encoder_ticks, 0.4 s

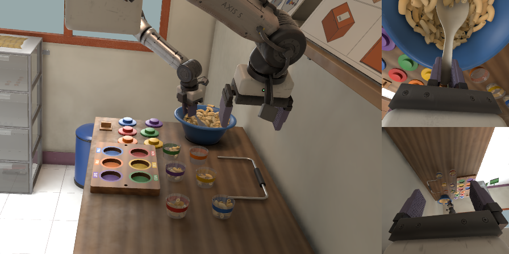R joints 46 113 -70 123 113 -60 -84, 255 -507 472, 2 31 -95, -100 7 0, 94. L joints 17 54 -58 97 36 -63 75, 385 362 135, 15 9 -98, 48 -88 0, 18. Torso joints 630. Base. Camera -79 -1245 775, 26 88 -39, 96 -23 13
2572,3339,1252,3446,3331,1363,1097,94,2246,2657,1389,3156,2453,1336,2899,18,630,0,0,2048

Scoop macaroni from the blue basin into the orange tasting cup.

2572,3339,1253,3447,3332,1362,1097,94,2219,2687,1384,3248,2320,1316,3005,0,629,0,0,2048
